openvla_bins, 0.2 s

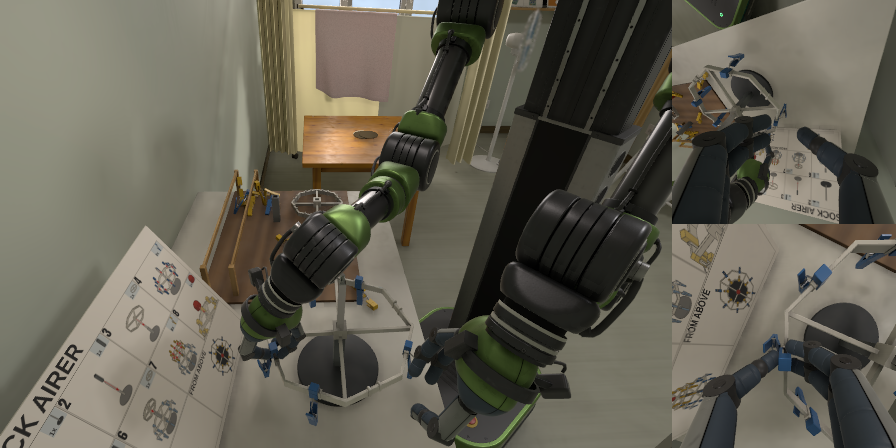R -105 208 618, -11 67 73, 85 -32 42, 5, tips 0 -12 145, 12 10 146, -12 10 146. L 102 192 430, -37 57 74, -27 69 -67, 28, tips 0 23 145, 12 -22 146, -12 -22 147. Base. Camera 662, 3 -81 -58

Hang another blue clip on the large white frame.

128 126 127 128 128 128 0 128 128 128 128 128 128 128 128 128 128 128 128 128 128 128 56 128 128 128 128 128 128 128 128 128 128 128 128
